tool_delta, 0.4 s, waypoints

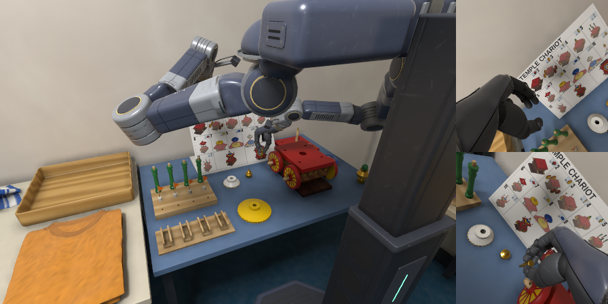R 138 511 913, -1 100 0, -68 -1 74, 4, tips 15 36 124, 24 54 125, 7 57 125, -10 42 56, -22 42 51. L -79 303 883, 0 100 0, 19 0 -98, 24, tips 15 -27 125, 24 -66 125, 6 -66 125, -10 -41 66, -21 -39 60. Base. Camera 625, -1 49 87, 100 2 0

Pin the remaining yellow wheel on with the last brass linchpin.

R453493511501500513496t501515494i498492496m499491496r500500500l500500500 L500500500500500500501t500501500m500500500l500500500 B500500500
